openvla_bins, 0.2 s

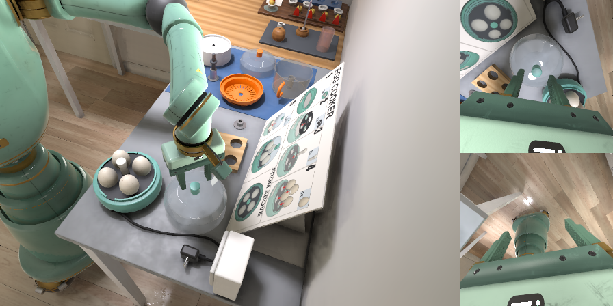R -531 185 526, -7 62 78, -74 49 -45, 110. L -75 56 623, -7 61 79, -90 31 -31, 48. Base. Camera 1517, 7 -62 -78

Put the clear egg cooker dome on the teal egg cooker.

128 128 128 128 128 128 255 128 129 129 128 128 128 111 128 128 128
